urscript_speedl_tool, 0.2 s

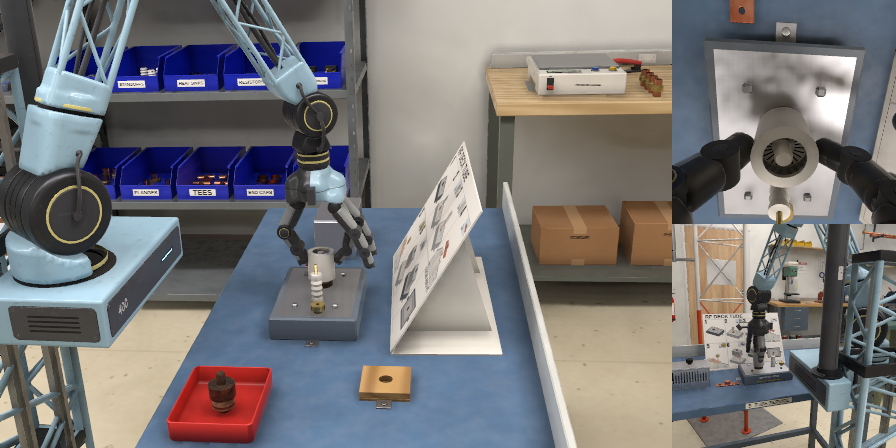R -54 610 1433, 2 100 -1, 99 -3 -11, 46, tips 0 -35 176, 30 95 176, 0 33 178, -30 94 177. Camera 1520, -1 36 93, 100 4 0

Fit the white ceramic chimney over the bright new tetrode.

speedl(in_tool([0.002, -0.002, 0.057, 0.00, 0.00, 0.00]), a=5)
rq_move(203)
set_thumb([0.000, 0.000, 0.000])
set_index([0.000, 0.000, 0.000])
set_middle([0.000, 0.000, 0.000])
set_ring([0.000, 0.000, 0.000])
